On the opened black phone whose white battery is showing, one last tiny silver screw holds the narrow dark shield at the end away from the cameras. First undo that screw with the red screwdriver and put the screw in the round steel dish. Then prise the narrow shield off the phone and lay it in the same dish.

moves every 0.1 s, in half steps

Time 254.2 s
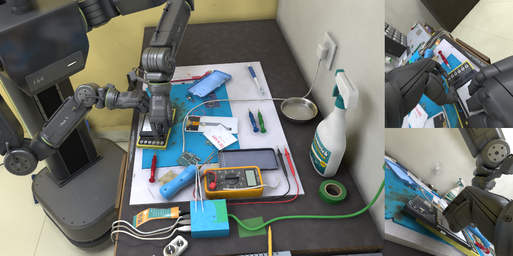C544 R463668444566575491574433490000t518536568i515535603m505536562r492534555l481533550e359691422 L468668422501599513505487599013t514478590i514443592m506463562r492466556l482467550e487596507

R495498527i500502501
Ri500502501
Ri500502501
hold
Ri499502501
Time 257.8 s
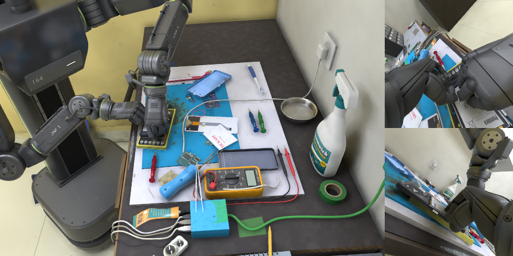C544 R460672435567573490573432489000t517537568i513545606m505536562r492534555l481533550e351691417 L465671423501599515505485599011t514477590i514444592m506463562r492466556l482467550e487597505

Ri503483493 L508520499
Ri503483493 L506522499
Ri503482493 L504520499
L502518500
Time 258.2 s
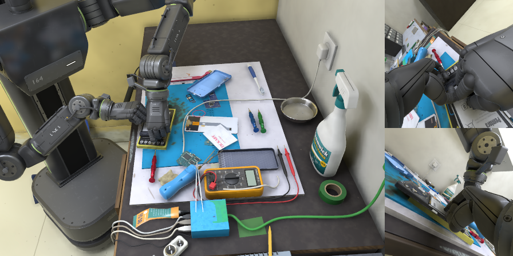C544 R460672435567573490573432489000t518537568i515545606m505536562r492534555l481533550e352691416 L466674423501599515505485599011t514477590i514444592m506463562r492466556l482467550e487599505

Ri502481492 L502514500
Ri503480491 L500512500
hold
Ri504479490
Lt500501502i500501500
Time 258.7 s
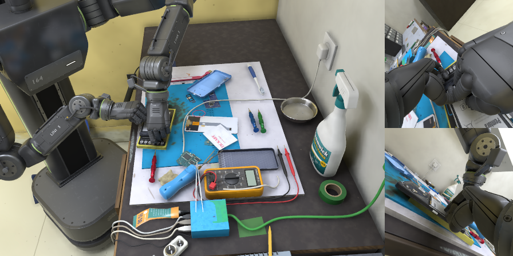C544 R460672435567573490573432489000t517537568i514544606m505536562r492534555l481533550e352691416 L466675423501599515505485599012t514478589i514444592m506463562r492466556l482467550e488599505

Lt501496501i501505500
Rt501500500
Li501505500
Ri505478490 Li501505500
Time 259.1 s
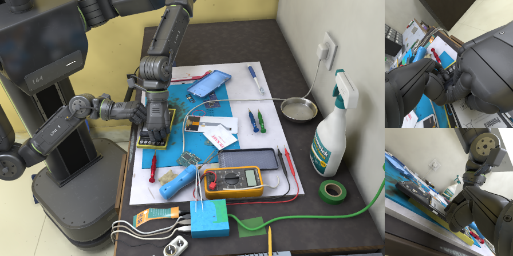C544 R460672435567573490573432490000t518537568i514544606m505536562r492534555l481533550e352691416 L466675423501599515505485599008t514477589i515449592m506463562r492466556l482467550e488599505

Li500505500
Ri505477489 Lt501496501i500500499
Ri506476488 Lt500498501
Rt499500500i506475488 Lt501495499i501507496m500500499r500500499l500500499
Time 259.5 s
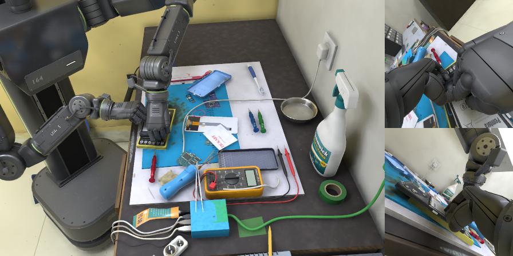C544 R460672435567573490573432490000t518537568i514544606m505536562r492534555l481533550e352691416 L466675423501599515505485599006t514475589i515449591m506463562r492466556l482467550e488599505

Ri506475487 Lt501490497i502512494m500500497r500500497l500500498
Ri506474487 Lt502487494i503516491l501500498
Ri506475487 Lm500500497l501500498
Lt502487495m500500497r500500498l501500498
